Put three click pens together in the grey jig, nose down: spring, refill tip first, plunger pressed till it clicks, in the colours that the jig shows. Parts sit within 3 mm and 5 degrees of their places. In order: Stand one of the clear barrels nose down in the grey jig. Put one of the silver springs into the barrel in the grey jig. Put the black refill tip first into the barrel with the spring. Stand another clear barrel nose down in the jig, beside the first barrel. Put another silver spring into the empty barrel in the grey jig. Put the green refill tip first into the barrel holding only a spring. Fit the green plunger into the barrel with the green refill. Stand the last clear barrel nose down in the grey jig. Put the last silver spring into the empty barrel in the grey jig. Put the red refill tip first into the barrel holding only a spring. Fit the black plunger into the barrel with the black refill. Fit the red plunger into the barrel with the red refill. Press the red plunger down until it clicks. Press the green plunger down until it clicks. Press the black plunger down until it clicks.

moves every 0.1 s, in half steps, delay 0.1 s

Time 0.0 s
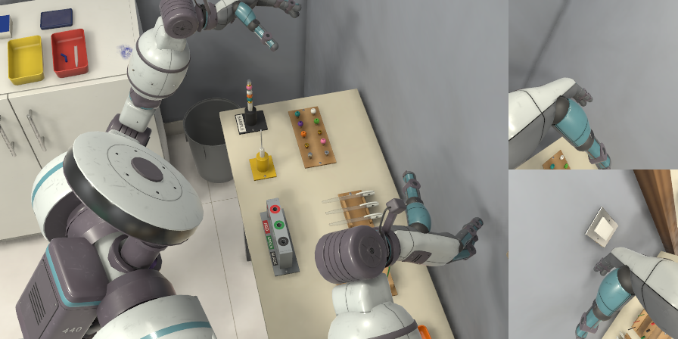C554 R568755409534527590579544457119t521486652i530630654m506630655e542791280 L502783557587533463462496408119t521513652i530370654m506370654e393868540

hold
B499500500
B492501498
B481503495
B467506492
B454508490
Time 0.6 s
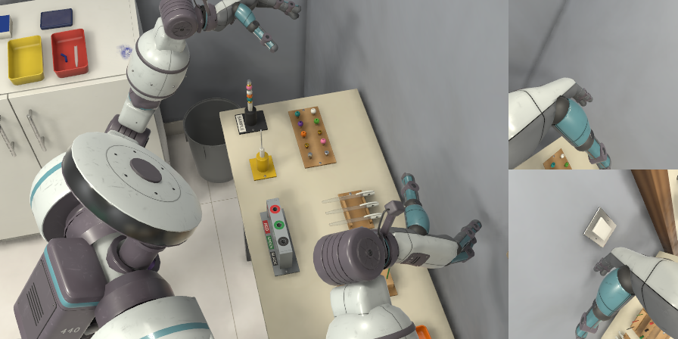C554 R567756408535528590578544456119t521486652i530630654m506630655e538791278 L501784556586534462461496408119t521513652i530370654m506370654e391868539

B444510487
B438511485
B434512484
B434512485
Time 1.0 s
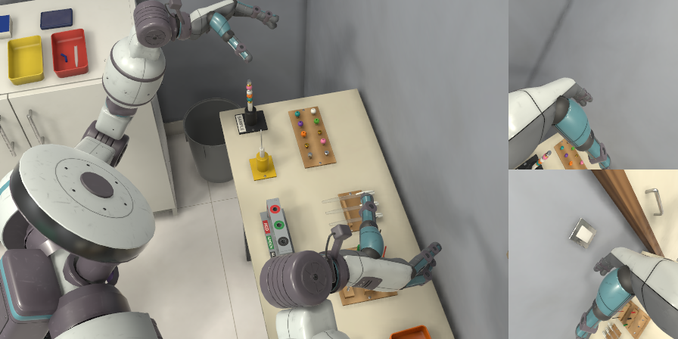C554 R545755396538527588577544454119t521486652i530630654m506630655e513791268 L485783547585533459458496409119t521513652i530370654m506370654e376868533

B437511486
B443510487
B451509488
B461507490
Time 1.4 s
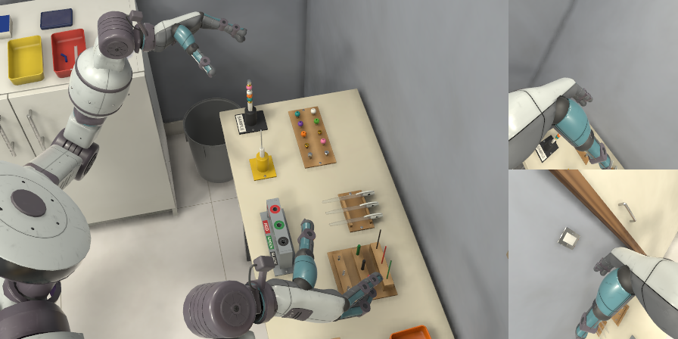C554 R519755382542527587575543450119t521486652i530630654m506630655e483791256 L465783536583533456454497411119t521513652i530370654m506370654e356868527

B474504494
B487502497
hold
hold
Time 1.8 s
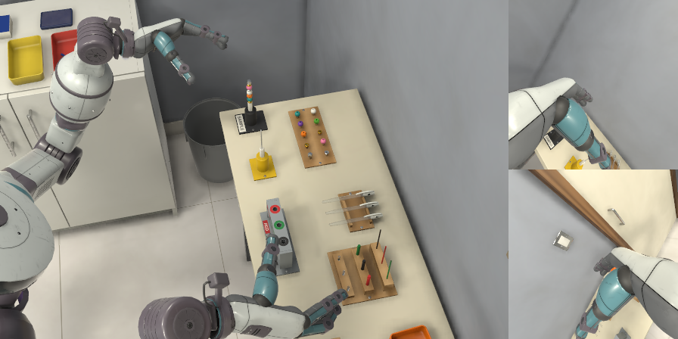C554 R507755376544527586574543449119t521486652i530630654m506630655e468791251 L456783531583533454453497412119t521514652i530370654m506370654e347868524

hold
hold
hold
hold
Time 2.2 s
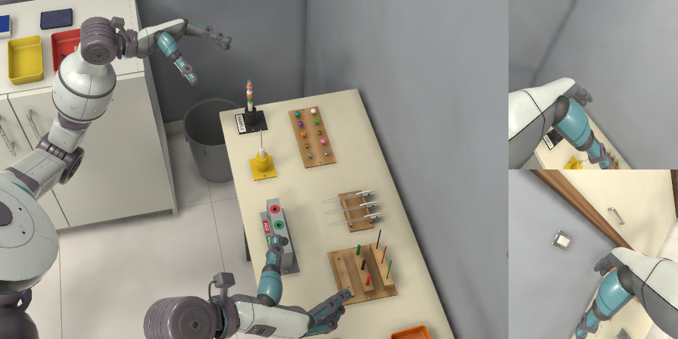C554 R509755377543527586574544449119t521486652i530630654m506630655e469791251 L457783531582533454453496412119t521514652i530370654m506370654e348868525

hold
E500499
E499486
E497461
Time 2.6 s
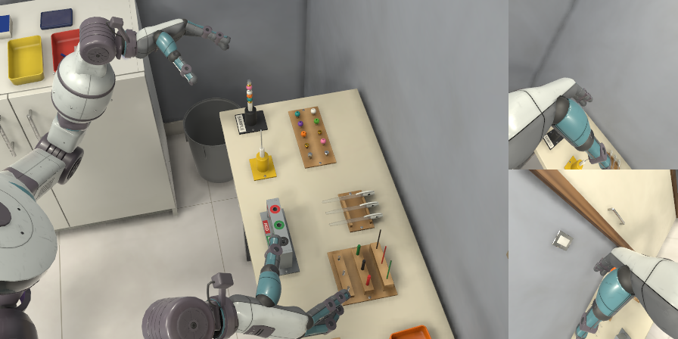C554 R509755377543527586574544449119t521486652i530630654m506630655e469791251 L457784531582533454453496412119t521514652i530370654m506370654e347868524

E496436
E495427
E496442
hold
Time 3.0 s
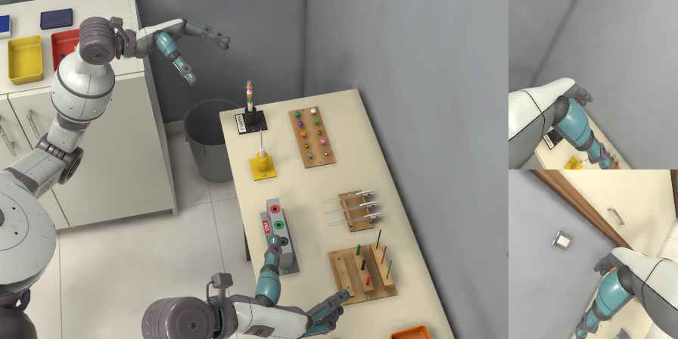C554 R508755377543527586574544449119t521486652i530630654m506630655e469791251 L457783531582533454453496412119t521514652i530370654m506370654e347868524

hold
hold
R500500500
hold
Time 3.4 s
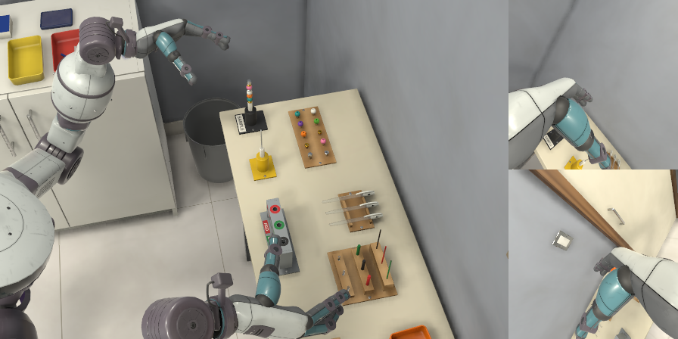C554 R508755377543527586574544449119t521486652i530630654m506630655e469791251 L457783531582533454453496412119t521514652i530370654m506370654e347868524

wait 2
Li499500500m500503500
Li497500500m500524497
Li494500500m501558479
Li493500499m502567450
Lm502546446
